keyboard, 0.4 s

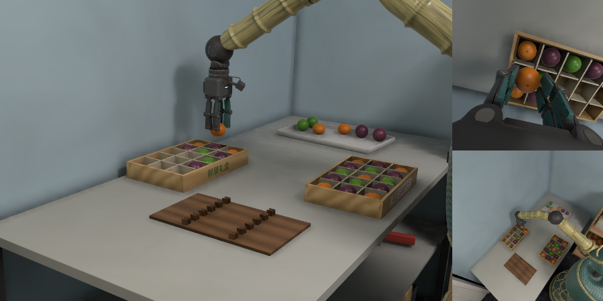R -14 408 1741, 1 100 0, -57 1 -82, 45. Base. Camera 1321, 1 28 96, 100 -3 0

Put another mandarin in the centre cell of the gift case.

> a54 f4 s56 q1 x2
